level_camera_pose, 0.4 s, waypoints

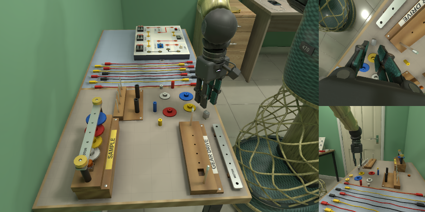R 154 426 539, 0 100 -1, -88 0 -48, 27. Camera 499, 0 65 76, 100 -1 0
R539606385500600499412500452027

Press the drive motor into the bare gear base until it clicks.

R538609385500600500414500449027
